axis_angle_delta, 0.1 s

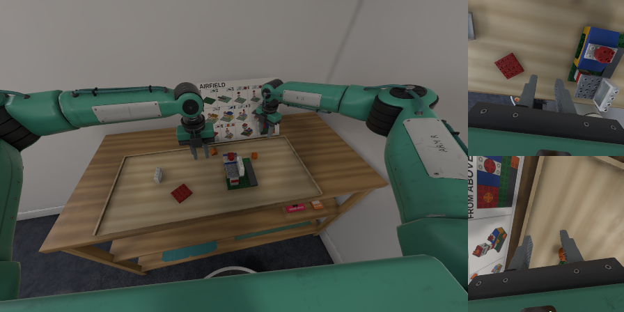R 729 -212 94, 0 0 -100, -83 -56 0, 46. L 533 76 165, -1 -1 -100, 7 -100 1, 29. Base. Camera 136 -7 571, 68 -6 -73, -9 -100 0

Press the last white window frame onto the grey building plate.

right position: 0.0 0.0 0.0
left position: 1.0 6.6 -0.8; rotation: 0.97 0.22 0.05 0.4
base: 0.0 0.0 0.0
